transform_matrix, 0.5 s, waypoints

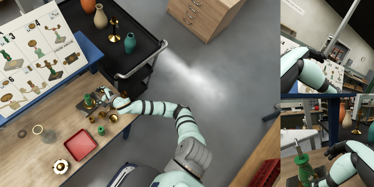R 532 -272 988, 56 46 -69, 63 -77 0, 58, tips 13 4 105, 20 74 105, 5 74 105. L 433 228 1434, -3 -100 -6, -96 4 -27, 81, tips 13 10 103, 18 -89 104, 3 -89 105. Base. Camera 188 -22 1952, 17 -39 -91, -80 -59 11
right matrix: 0.534 0.635 0.558 0.532 0.439 -0.773 0.459 -0.272 0.723 0.000 -0.691 0.988; gripper: 0.058; thumb: 0.013 0.004 0.105; index: 0.020 0.074 0.105; middle: 0.005 0.074 0.105
left matrix: -0.272 -0.962 -0.026 0.433 -0.054 0.042 -0.998 0.228 0.961 -0.270 -0.063 1.434; gripper: 0.081; thumb: 0.013 0.010 0.103; index: 0.018 -0.089 0.104; middle: 0.003 -0.089 0.105
base: 0.000 0.000 0.000

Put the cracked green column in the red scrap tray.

right matrix: 0.534 0.635 0.558 0.571 0.439 -0.772 0.459 -0.238 0.723 0.000 -0.691 0.938; thumb: 0.013 0.003 0.105; middle: 0.006 0.075 0.106
left matrix: -0.272 -0.962 -0.026 0.432 -0.054 0.042 -0.998 0.229 0.961 -0.270 -0.063 1.434
